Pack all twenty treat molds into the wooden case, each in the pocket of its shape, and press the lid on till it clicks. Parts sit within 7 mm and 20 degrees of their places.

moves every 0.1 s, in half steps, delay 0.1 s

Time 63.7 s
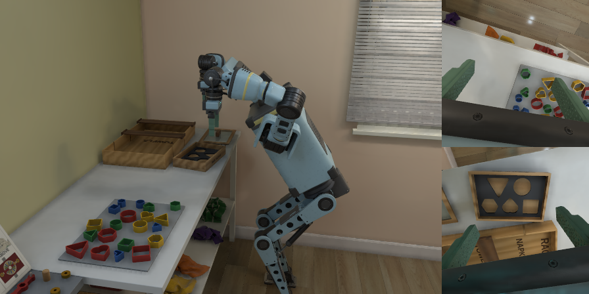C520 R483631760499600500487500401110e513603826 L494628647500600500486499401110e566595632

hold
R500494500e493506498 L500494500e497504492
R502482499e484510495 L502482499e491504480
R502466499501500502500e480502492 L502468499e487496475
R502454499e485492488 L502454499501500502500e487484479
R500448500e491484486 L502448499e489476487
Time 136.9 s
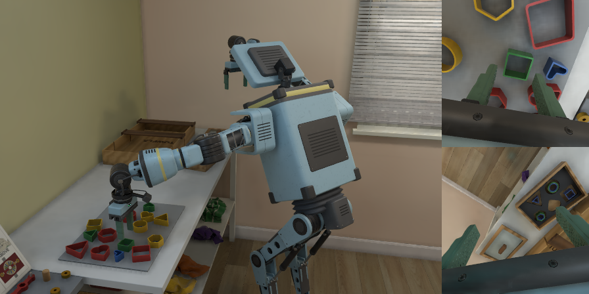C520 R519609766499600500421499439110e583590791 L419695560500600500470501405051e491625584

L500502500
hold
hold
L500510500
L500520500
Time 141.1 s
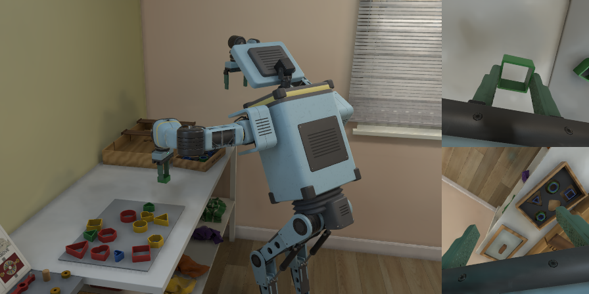C520 R519609766499600500421500439110e583590791 L439687667500600500466500406042e472623598

L522500609
L522500609
L522500609500502500500
L522500609e453540600
L522502609e462532606
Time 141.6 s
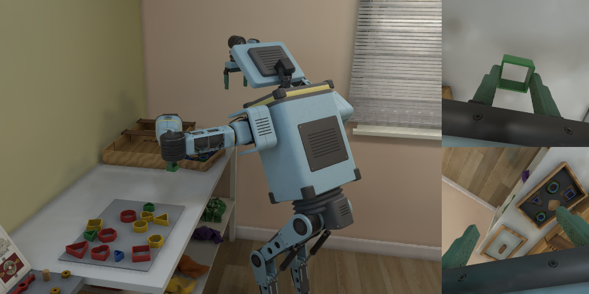C520 R519609766499600500421500439110e583590791 L445687697500600500465500406042e454636621

L522500609
L524502608500502500500
L524500608
L522502609
L521506607501502502500
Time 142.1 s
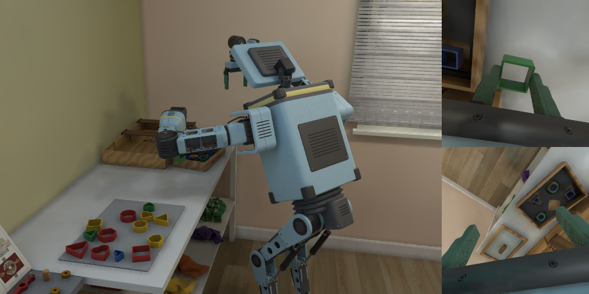C520 R519609766499600500421500439110e583590791 L451687727500600499464500407042e446644652

L520510599
L518514585e512504580
L511518559
L507520534
L503514514502502499500
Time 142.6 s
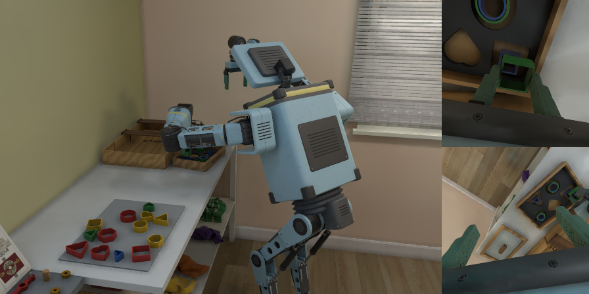C520 R519609766499600500421500439110e583591791 L455690752500600499463499407042e448647676

hold
hold
hold
L500506500
L500514500497498499500
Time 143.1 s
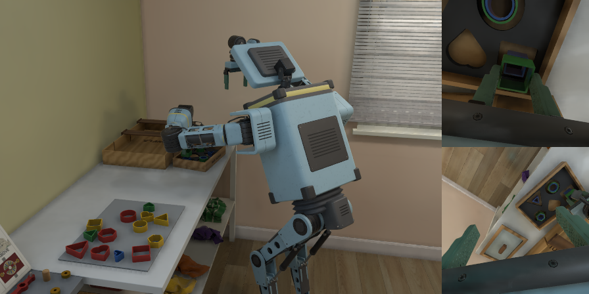C520 R519609766499600500421499439110e583591791 L455692754500600500462500407042e449648678

L500516500
L500512500500500500500
L500510500
L499512498
L500516500
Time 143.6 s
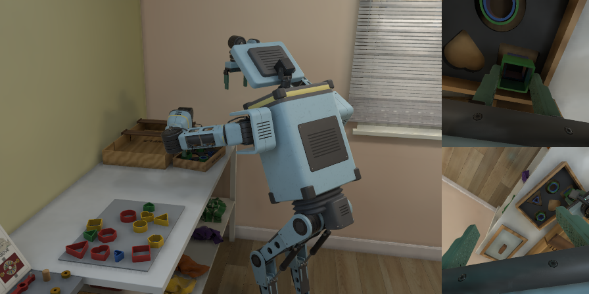C520 R519609766499600500421499439110e583591791 L455695754500600499463500407042e449649678

L500520500
L500522500
L500522500
L500514500
hold
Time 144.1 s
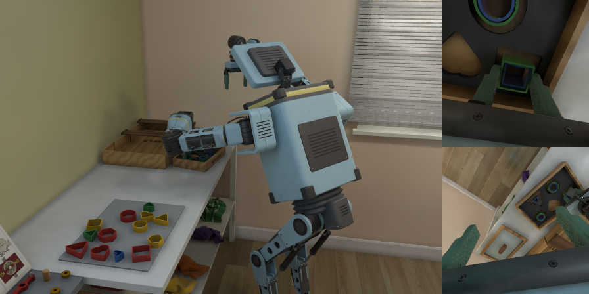C520 R519609766499600500421499439110e583591791 L455701754500600499463500407042e450652678

hold
L500500500500500500520
hold
hold
hold
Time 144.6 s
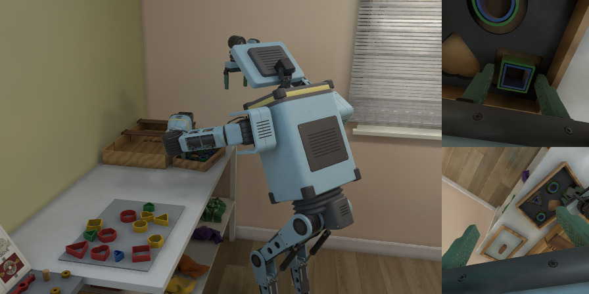C520 R519609766499600500421499439110e583591791 L455701754500600499463499407063e450652678

L500492500
L500478500
L499462496
L497448486
L492446465500502500500
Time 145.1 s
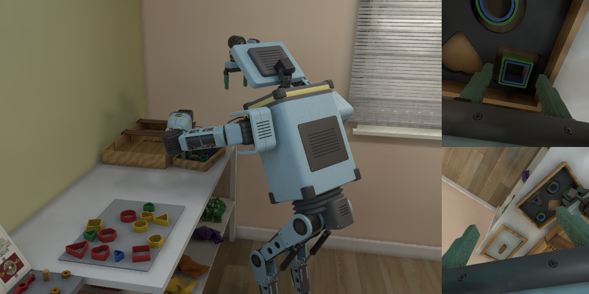C520 R519609766499600500421499439110e583591791 L455697753500600499463499407062e449650677

L485458431500504500500
L482474407500506500500e484478408
L480488395500506500500e490482394
L479496393499504498500e497482391
L479500393499504498500
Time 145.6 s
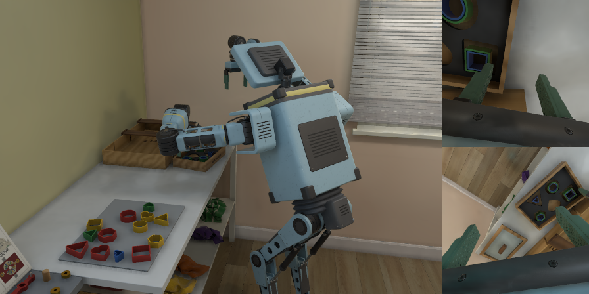C520 R519609766499600500421499439110e583590791 L452687734500600500459500409062e446645658

L479500393500504500500
L480500395498506501500
L479500393
L480500395499504498500
L479500393499504498500
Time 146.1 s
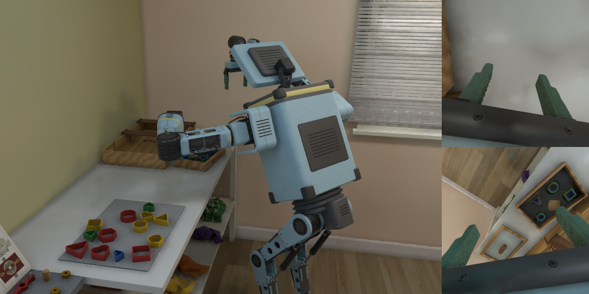C520 R519609766499600500421499439110e583590791 L446687704500600500455499411062e451638628

L479500393500506500500
L479498393500506500500
L479498393500504500500e564454421
L479500393500504500500e567464429
L479500393500504500500e569464437
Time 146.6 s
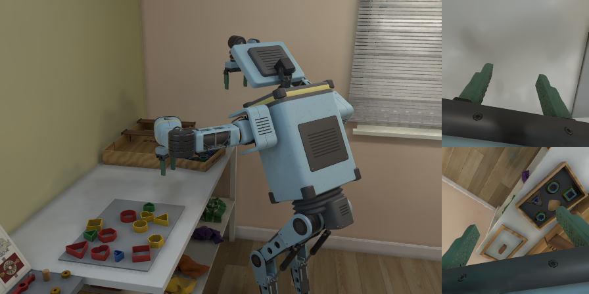C520 R519609766499600500421499439110e583591791 L441687675500600500451500413062e467625603

L479500393500504500500e567466448
L479500393498506501500
L478498396498506501500
L479500393
L479500393500504500500e554488471
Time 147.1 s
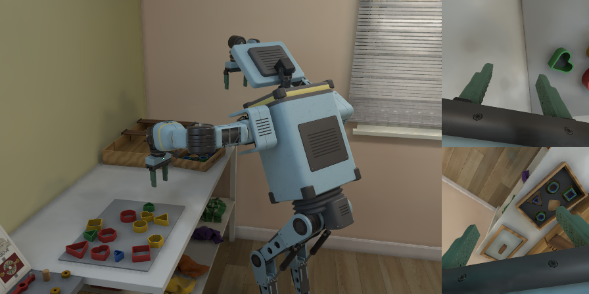C520 R519609766499600500421499439110e583590791 L436687645500600500447500415062e485616589

L479500393500506500500e547494476
L479500393500506500500e539494483
L479502393498504501500e532496487
L479504393498504501500e524502490
L479510393500506500500e518510490
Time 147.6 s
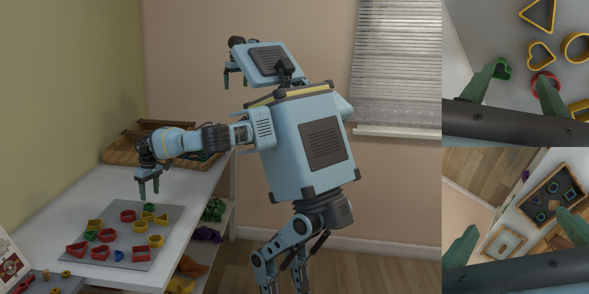C520 R519609766499600500421499439110e583591791 L431687616500600500443500418062e497614583

L482520401500506500500
L485532417498504501500
L489536441498504501500
L492534469
L496526489
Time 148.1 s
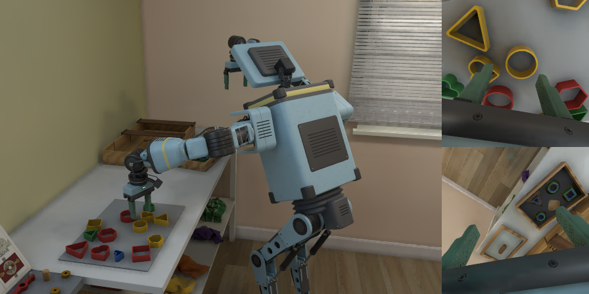C520 R519609766499600500421499439110e583590791 L426694591500600500440501420062e499618581

hold
hold
hold
hold
L500508500
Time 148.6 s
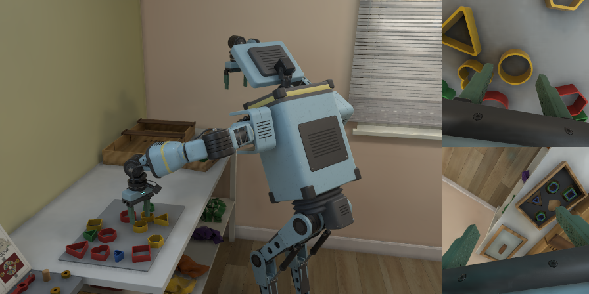C520 R519609766499600500421499439110e583590791 L426697590500600500439500420062e498619582

L498516501
L498522501
L500522500
L500518500
L500514500
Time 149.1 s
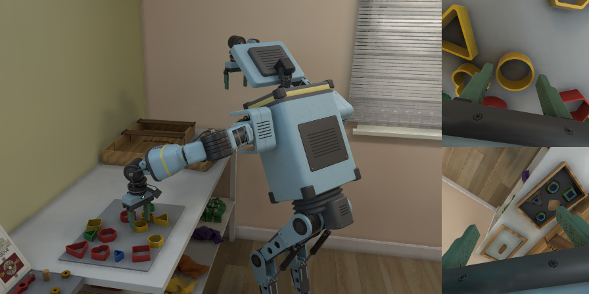C520 R519609766499600500421499439110e583590791 L426702590500600500439500420062e497620582

L498508501
hold
hold
hold
L502500499500502500485
hold
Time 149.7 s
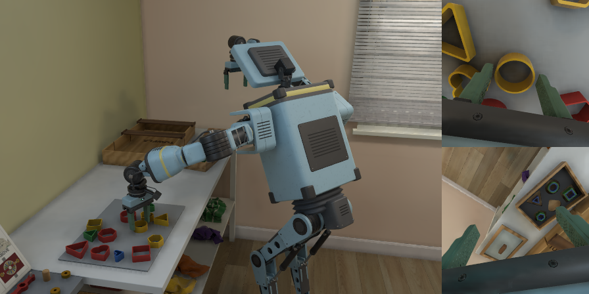C520 R519609766499600500421499439110e583590791 L425703590500600500439500421062e497620582

L500500500500500500500
hold
L500492500
L500478500
L502458506
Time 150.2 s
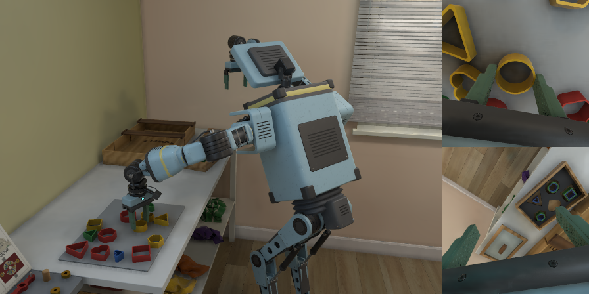C520 R519609766499600500421500439110e583590791 L426702590500600500439500421053e497620582

L504440513e518484496
L511440534e518484496
L520454567
L529470592500502500500
L534486602
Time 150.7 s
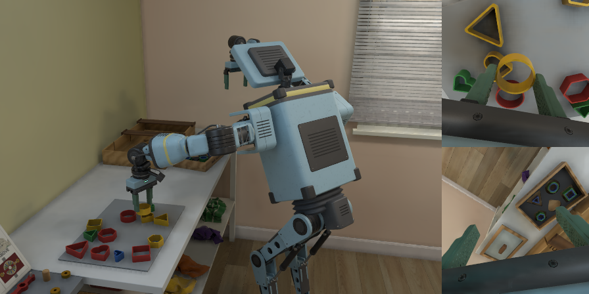C520 R519609766499600500421500439110e583590791 L429688601500600500439499421053e501615581

L535496604
L533500605502502499500e483504506
L534500607
L534500607
L536500606
